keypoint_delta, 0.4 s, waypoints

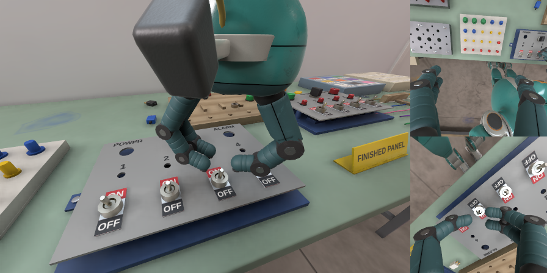R 19 119 122, -1 100 1, -95 -1 33, 20, tips 0 -19 129, 12 18 131, -12 18 131. L -360 -209 4, 0 100 0, 95 0 30, 126, tips 0 75 145, 12 -74 147, -12 -74 147. Base. Head -18 33. Camera 182, 0 55 84, 100 0 0

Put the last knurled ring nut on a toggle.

R507450536508501508495501490t500498501i500502500m500501500 L500500500 E500499
